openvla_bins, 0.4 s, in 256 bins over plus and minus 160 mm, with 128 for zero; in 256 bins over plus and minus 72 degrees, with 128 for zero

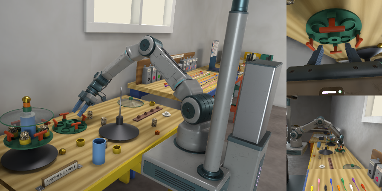R -355 90 1303, -55 81 -18, 63 27 -72, 56. Base. Camera 570, 7 -95 -29

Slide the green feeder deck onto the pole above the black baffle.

120 139 126 128 128 127 129 128 128 128
